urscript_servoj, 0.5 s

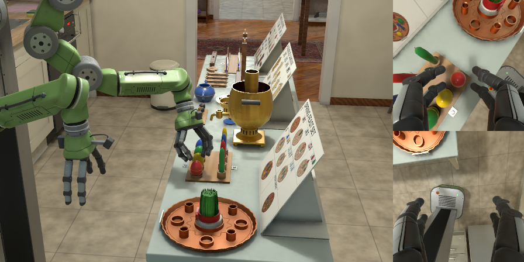R joints -7 -58 69 100 131 138 -142, 312 -158 202, 4 5 -100, 14 -99 -5, 126, tips 18 -74 147, 18 74 147, -18 74 147, -18 -74 147. L joints 34 -30 65 52 58 -96 40, 456 310 89, 36 -33 -87, -67 -75 0, 50, tips 19 33 147, 18 -33 147, -18 -32 147, -18 33 147. Torso joints 781. Base. Camera 950 -1197 869, -29 87 -40, 95 31 0
servoj([-0.1166, -1.0127, 1.1970, 1.7435, 2.2829, 2.4015, -2.4835]) # right
rq_move(0) # right
set_thumb([0.018, -0.074, 0.147]) # right
set_index([0.018, 0.074, 0.147]) # right
set_middle([-0.018, 0.074, 0.147]) # right
set_ring([-0.018, -0.074, 0.147]) # right
servoj([0.5982, -0.5203, 1.1275, 0.9014, 1.0093, -1.6777, 0.6913]) # left
rq_move(154) # left
set_thumb([0.019, 0.033, 0.147]) # left
set_index([0.018, -0.033, 0.147]) # left
set_middle([-0.018, -0.032, 0.147]) # left
set_ring([-0.018, 0.033, 0.147]) # left
set_torso([0.781])
set_base([0.000, 0.000, 0.0000])

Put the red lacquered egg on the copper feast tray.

servoj([0.5681, -0.4392, 1.0175, 0.8398, 0.9662, -1.5558, 0.6231]) # left
set_index([0.018, -0.033, 0.146]) # left
set_middle([-0.018, -0.033, 0.147]) # left
set_ring([-0.018, 0.032, 0.147]) # left
